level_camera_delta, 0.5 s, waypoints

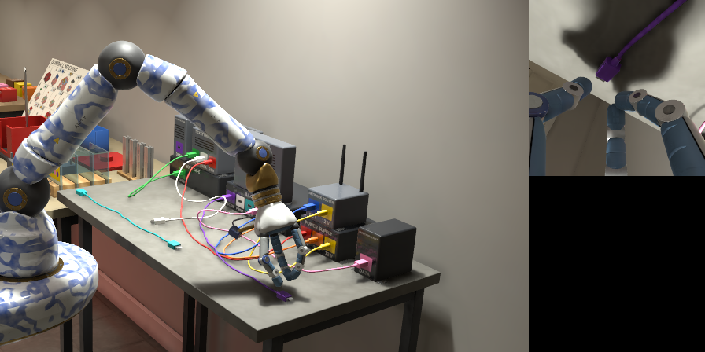R 90 605 1368, 34 87 -35, 71 0 70, 17, tips 0 -36 149, 7 3 145, -7 3 145. Base. Camera 653, 2 28 96, 100 -6 0

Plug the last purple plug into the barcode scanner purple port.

R500511499500500499496i497499499m503499498 B500500500
